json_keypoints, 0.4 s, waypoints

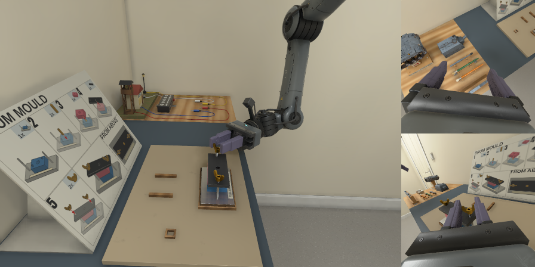R 356 -267 110, 74 67 -1, 67 -74 -1, 31. L 358 389 248, 57 -35 -74, -64 -75 -14, 94. Base. Camera 396 308 432, 2 -89 -45, -100 -3 2
{"right": {"points": [266.8, -347.4, 111.1, 338.9, -248.2, 110.5, 372.9, -285.9, 110.0]}, "left": {"points": [289.5, 431.3, 337.2, 321.8, 346.0, 240.6, 395.0, 432.0, 256.4]}, "base": [0.0, 0.0, 0.000]}

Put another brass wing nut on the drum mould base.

{"right": {"points": [266.8, -347.1, 108.7, 349.2, -259.2, 107.9, 362.6, -274.1, 107.7]}, "left": {"points": [289.5, 431.2, 337.2, 321.8, 346.0, 240.5, 395.0, 431.9, 256.4]}, "base": [0.0, -0.1, 0.000]}
